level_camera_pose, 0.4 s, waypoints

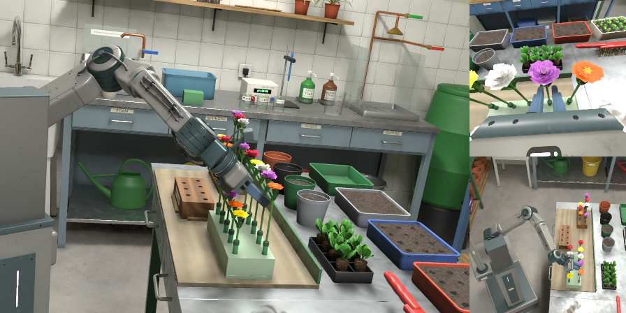R 125 461 1292, 77 62 16, 20 0 -98, 16. Base. Camera 637, 4 27 96, 99 -13 0
R531615573577562516520500402016 B500500500

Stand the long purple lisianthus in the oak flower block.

R532616573577562516520500402016
